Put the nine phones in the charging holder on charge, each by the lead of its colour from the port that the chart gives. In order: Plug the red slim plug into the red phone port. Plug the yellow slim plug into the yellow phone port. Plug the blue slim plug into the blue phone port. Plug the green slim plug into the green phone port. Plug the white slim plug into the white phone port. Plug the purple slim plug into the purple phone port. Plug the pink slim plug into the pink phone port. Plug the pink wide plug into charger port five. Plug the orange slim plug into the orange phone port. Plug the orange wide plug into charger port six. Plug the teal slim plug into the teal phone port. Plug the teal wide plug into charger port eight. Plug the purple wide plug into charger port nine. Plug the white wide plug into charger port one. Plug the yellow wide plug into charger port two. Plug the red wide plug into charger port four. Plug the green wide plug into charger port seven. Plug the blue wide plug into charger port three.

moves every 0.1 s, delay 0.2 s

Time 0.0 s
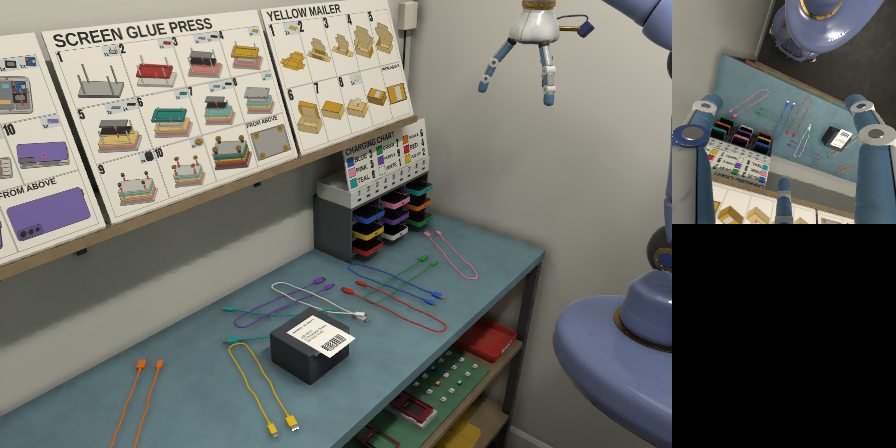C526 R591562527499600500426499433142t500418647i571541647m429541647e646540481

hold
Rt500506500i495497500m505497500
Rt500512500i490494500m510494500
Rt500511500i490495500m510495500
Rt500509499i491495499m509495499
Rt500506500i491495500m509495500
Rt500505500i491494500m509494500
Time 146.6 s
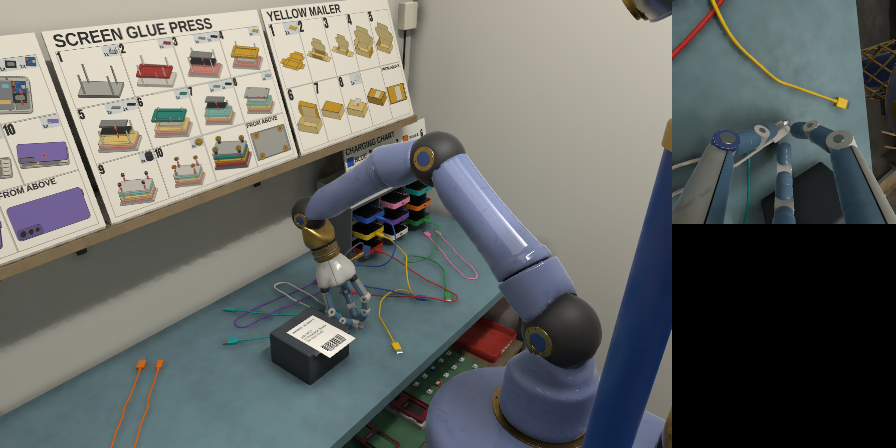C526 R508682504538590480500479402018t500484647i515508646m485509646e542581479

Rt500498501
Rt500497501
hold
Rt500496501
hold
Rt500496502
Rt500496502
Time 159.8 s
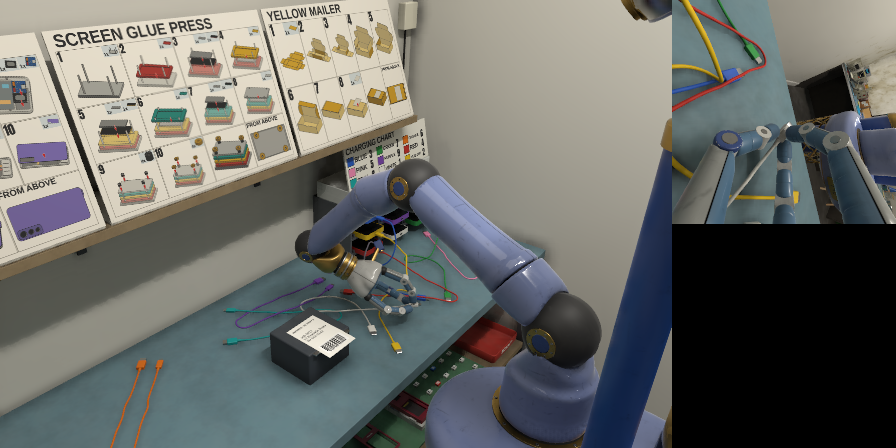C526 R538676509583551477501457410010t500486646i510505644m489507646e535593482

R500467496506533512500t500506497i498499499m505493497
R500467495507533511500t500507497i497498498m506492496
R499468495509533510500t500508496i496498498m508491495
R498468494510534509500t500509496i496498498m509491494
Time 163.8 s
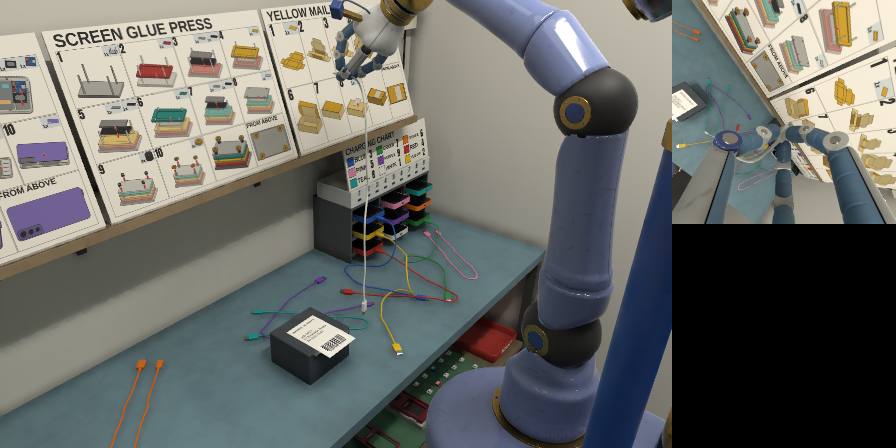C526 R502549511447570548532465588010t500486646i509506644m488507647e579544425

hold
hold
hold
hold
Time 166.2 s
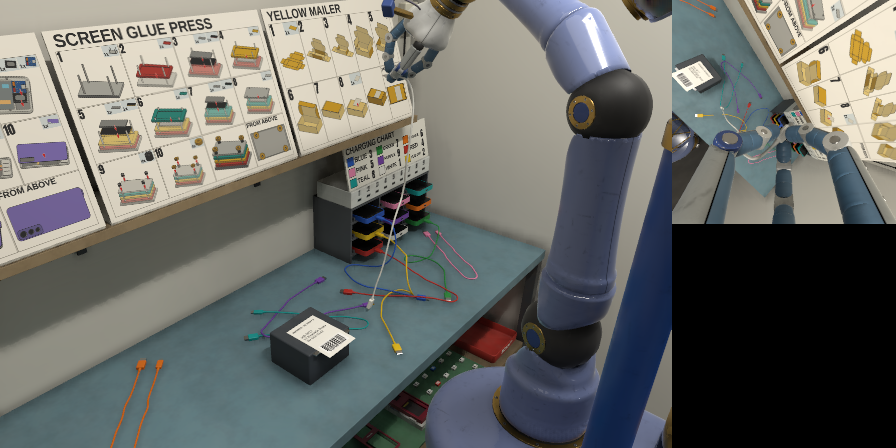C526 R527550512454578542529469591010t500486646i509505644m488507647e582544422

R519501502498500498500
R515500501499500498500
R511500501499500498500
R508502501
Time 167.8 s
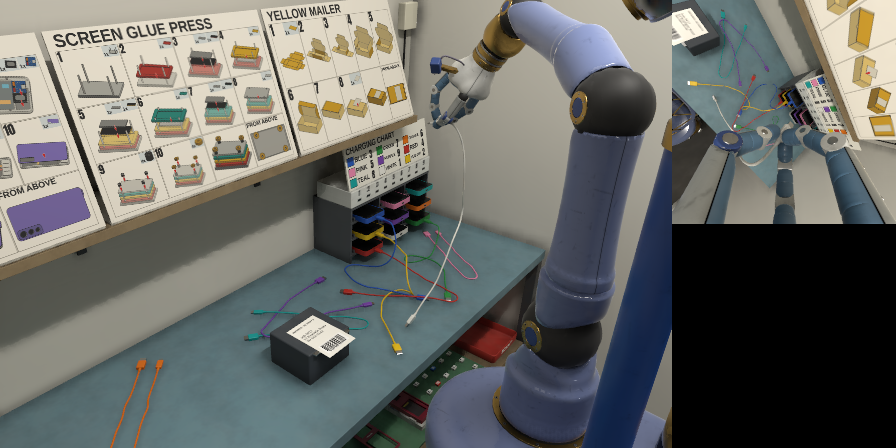C526 R552579530457582538527471592006t500486646i506503642m490507646e584544426

R514526525t500504498i502501501m503494498
R513526526
R512527526
R511527526
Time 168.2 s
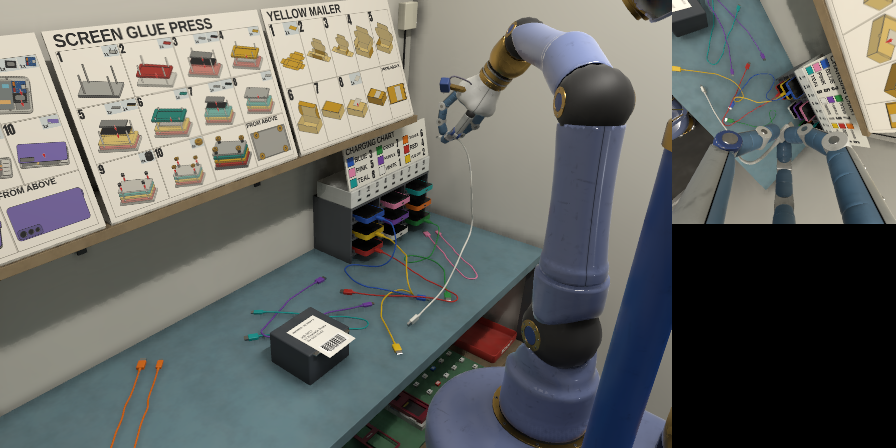C526 R559591541457582538527471592009t500486646i509505643m488507647e582545436

R510527526500500500500t500505498i499500499m505493496
R509527526t500506497i497499498m507493495
R508527527t500505498i499500499m505494496
R507528526i499499500m506493496
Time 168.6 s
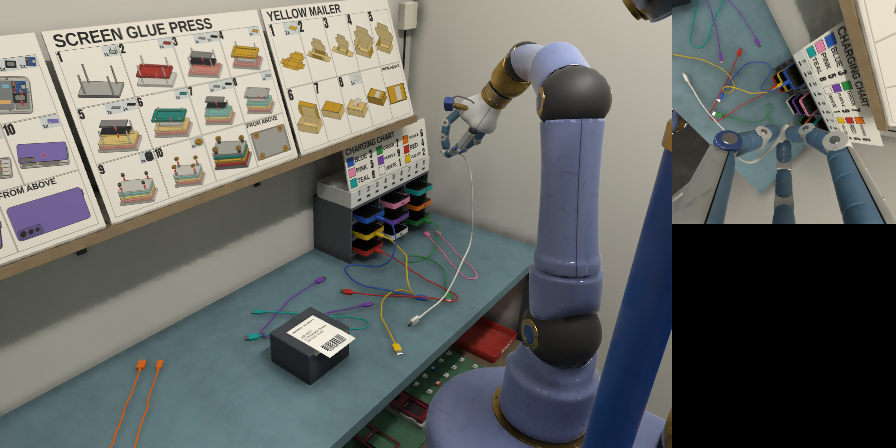C526 R564603553457582538527472592009t500486646i508505643m489507646e580548448

R505528526502500501500t500507497i498499499m507492495
R502528527t500508496i497498498m508491494
R499528527502501502500t500509496i496497498m510490494
R497528527502501502500t500509495i496498498m510490493
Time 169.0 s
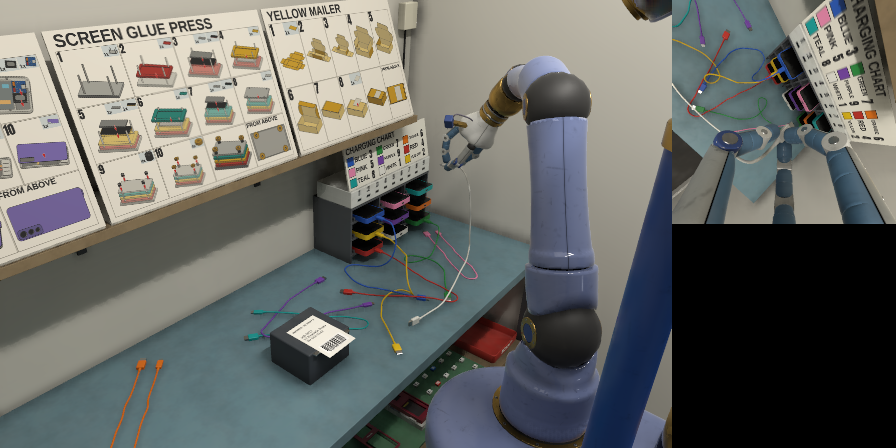C526 R566616565457582538527471592007t500486646i506504642m489507646e580553461

R496528526503500502500
R495529525503500503500i499499499
R494529524503500503500m510489493
R493531522503500503500
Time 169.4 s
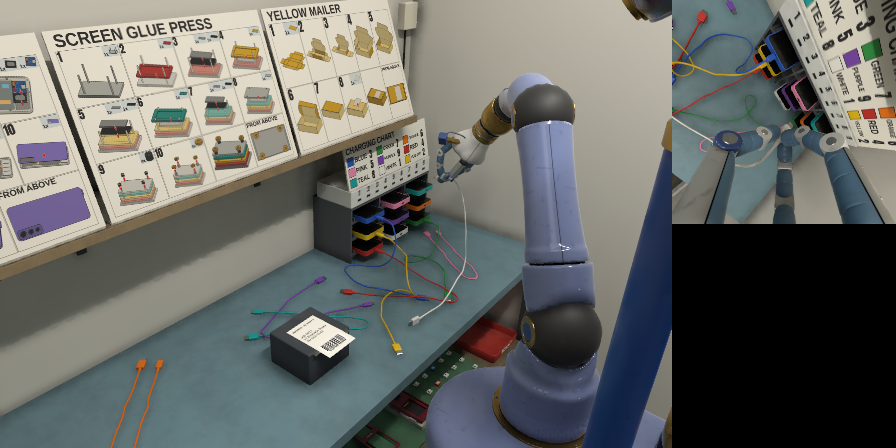C526 R565629577454579541528470591005t500487645i504502641m490507646e581561472

R493533517503501503500
R494536512503501503500
R494537507502500503500
R495538505502500503500m509488493
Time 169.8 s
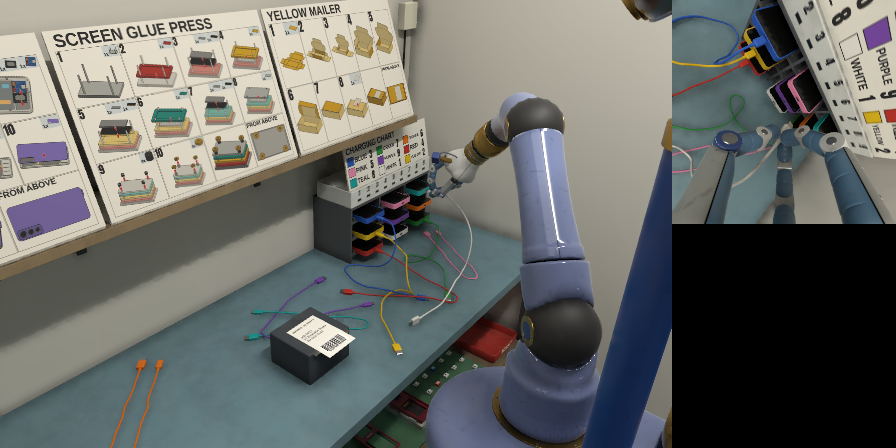C526 R562644584451575543530468590004t500487645i504502641m490507646e582568481

R494538505
R494538505502500502500
R494538505502500503500
R494536506
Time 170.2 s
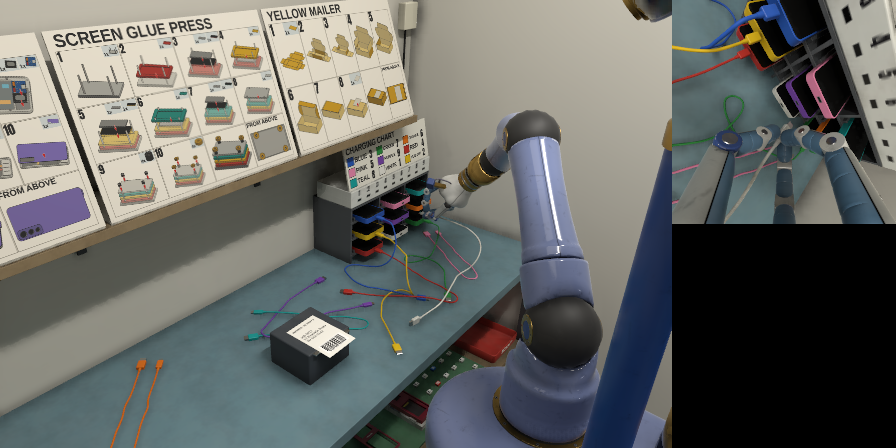C526 R560661587448573545531467589004t500487645i504502640m490507646e584576488

R493531507501501502500
R491525508
R492518507
R492511505
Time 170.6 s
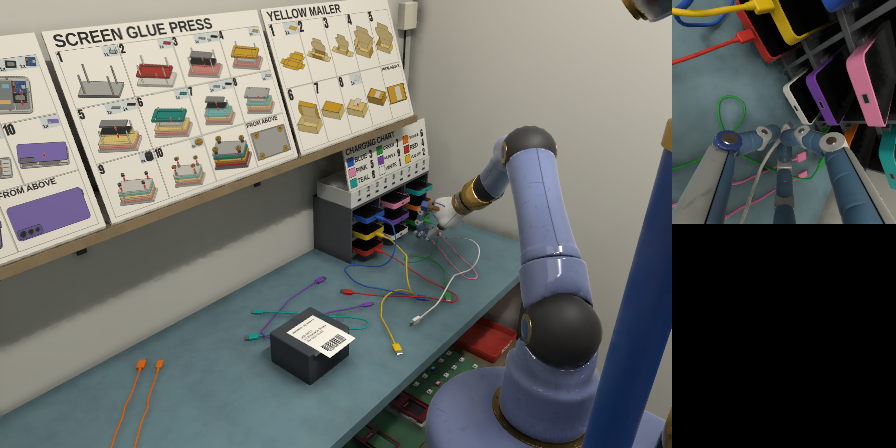C526 R557676590446571546532467589004t500487645i504502640m490507646e586585494

R496505503t500506498i502503502m504490496
hold
Rt500507497i502501502m505491496
R500500500t500504498i504502502m503495498
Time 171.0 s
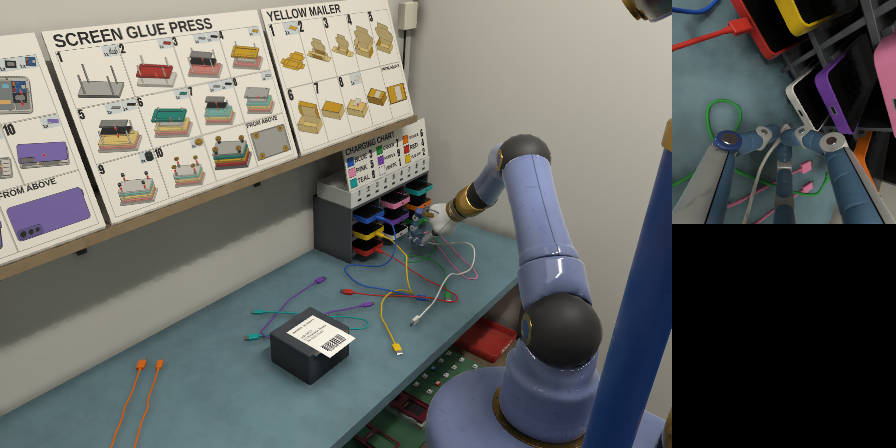C526 R555679592446571546532467589007t500486646i506504642m489506646e585587495

hold
Ri503501501
hold
hold
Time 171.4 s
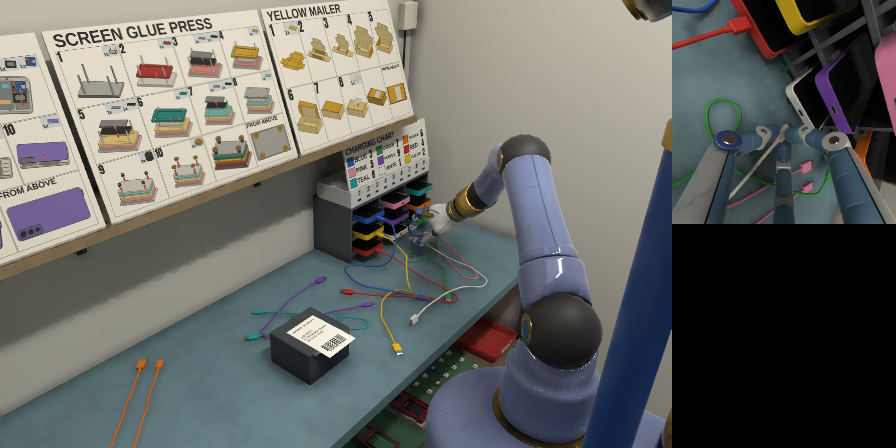C526 R555679592446571546532467589010t500485646i509505643m488506647e585588496

hold
hold
hold
hold
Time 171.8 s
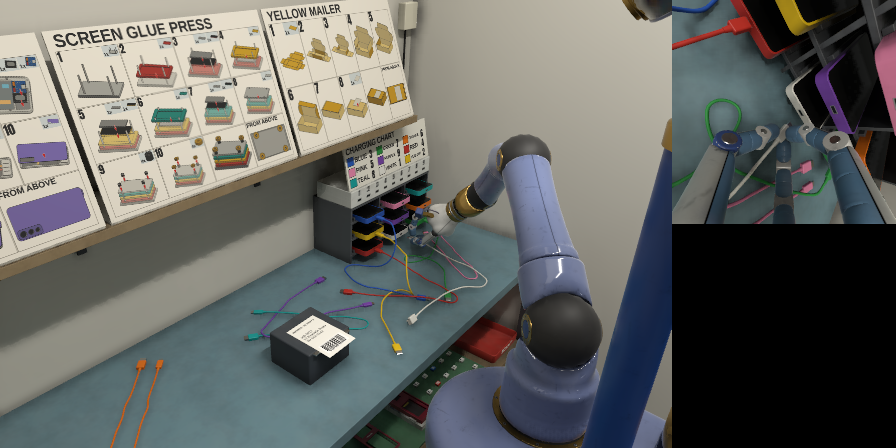C526 R555679592446571546532467589010t500485646i509505644m488506647e585587496

hold
hold
hold
hold
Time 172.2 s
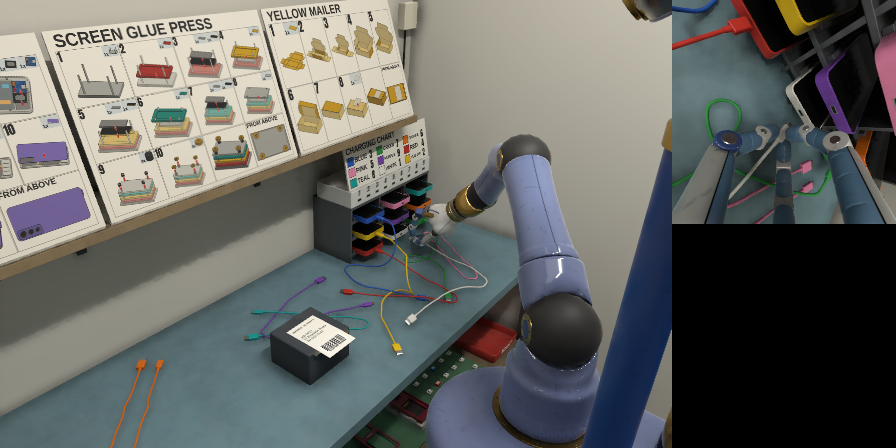C526 R555679592446571546532467589010t500485646i509505644m488506647e585587496

hold
hold
hold
hold
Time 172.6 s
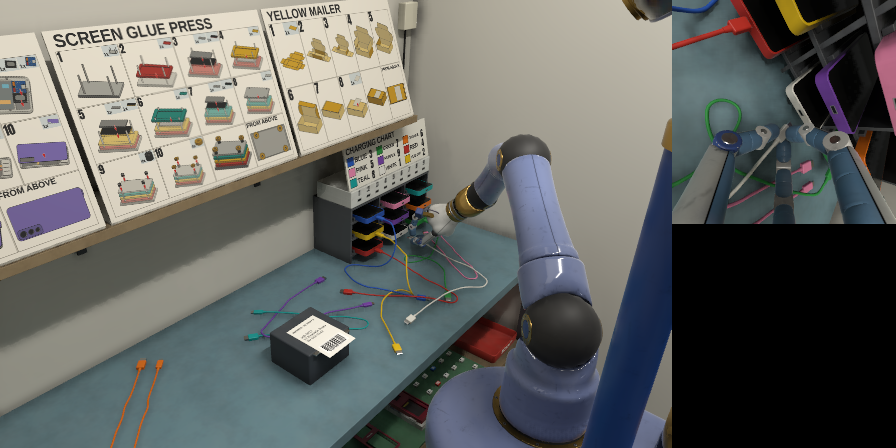C526 R555679592446571546532467589010t500485646i509505644m488506647e585587496

hold
hold
hold
R496499502501501502500
R493499505502502504500
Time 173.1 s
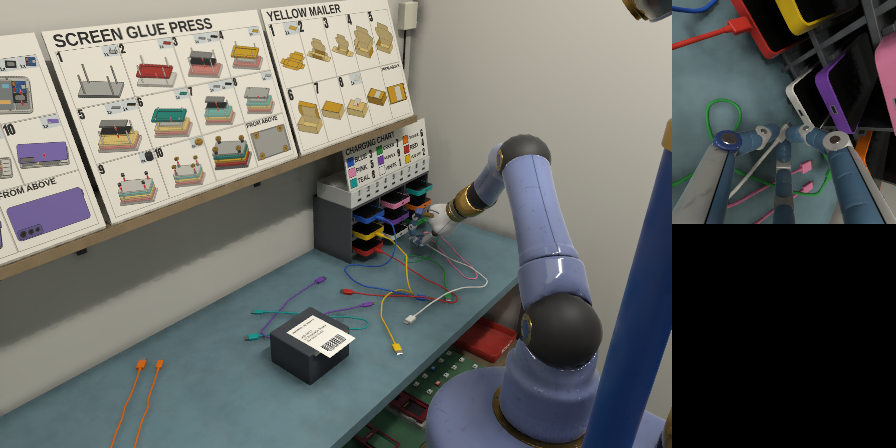C526 R555679592446571546532467589010t500485646i509505644m488506647e585587496

R493500506501501503500
R494499504
R497499502
hold
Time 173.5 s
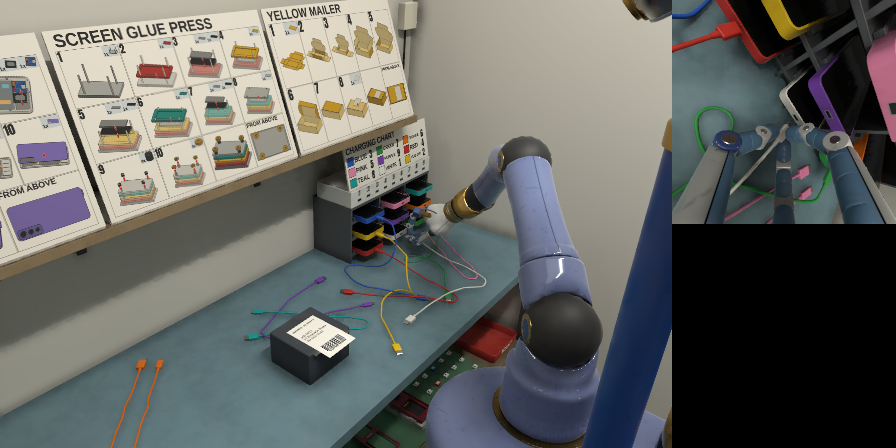C526 R552679594444568548535467588010t500485646i509505644m488506647e585589496

hold
hold
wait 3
R497500501
R495500503499501500500
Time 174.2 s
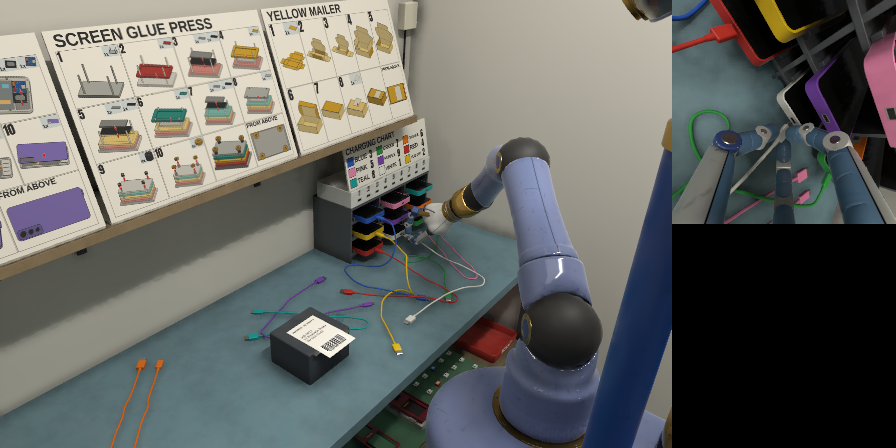C526 R551679594444568548535467588010t500485646i509505644m488506647e585589496

R496500503
R498500502
R499500502
R498500502501500501500
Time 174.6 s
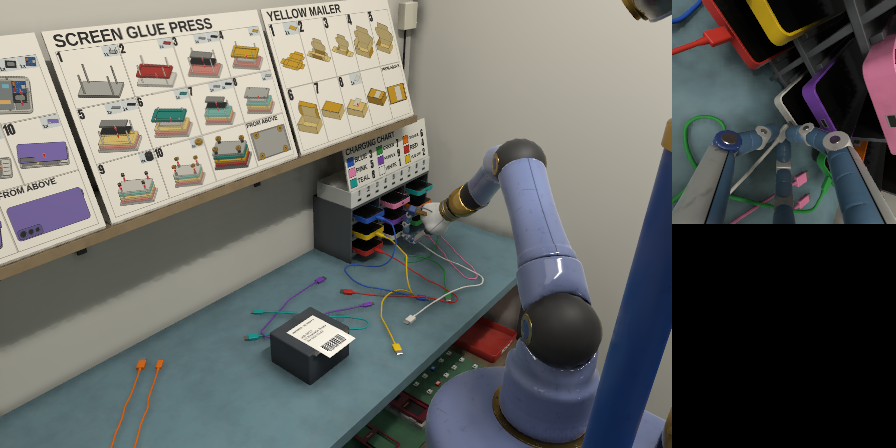C526 R550679595445568548536467588010t500485646i509505644m488506647e584590497

R498501502503500503500t500505498i499499500m505495497
R498500501504500504500t500507497i497499499m507494496
R499500501503500503500t500508497i496498498m509494495
Rt500509496i495497497m510493494
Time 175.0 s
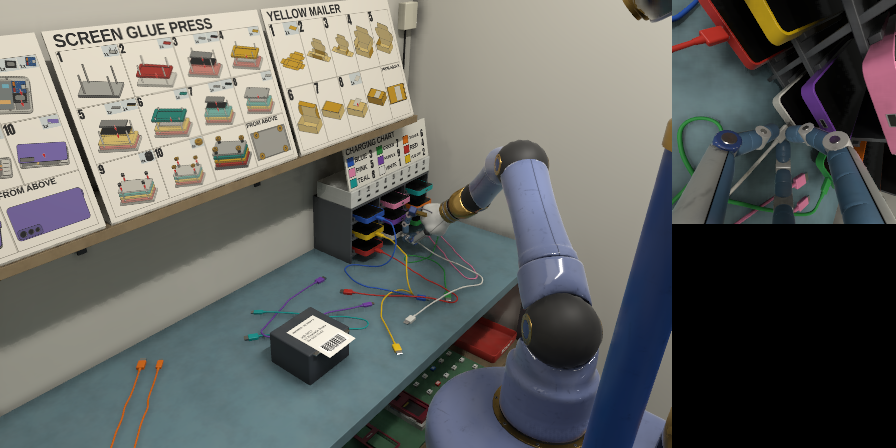C526 R550679596443565550537466586009t500485646i508505643m488506646e586591497

Rt500510495i495497497m511491493
Rt500510495i495497497m512490492
Ri497498498
hold
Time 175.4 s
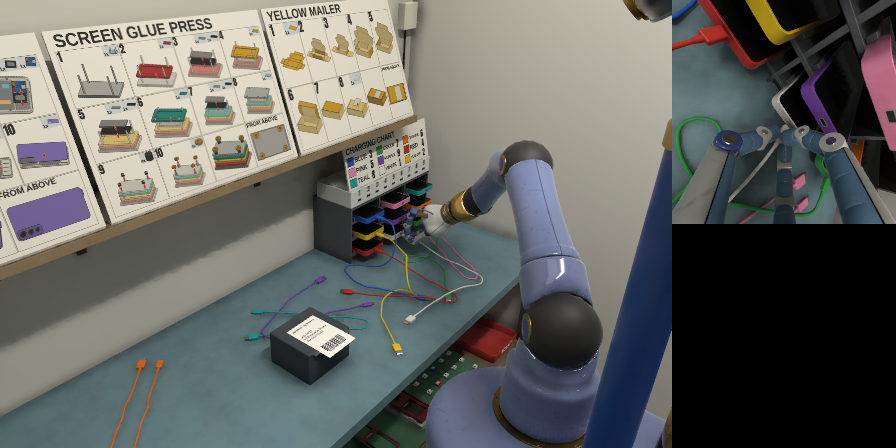C526 R550679596442564551537465586004t500487646i504502641m490507646e587591497

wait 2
R498500500504500504500t500512494i495497497m514488490
R498501500507500508500t500513493i495497496m514487489
R498501501506501507500
R497500502504501505500m514487490
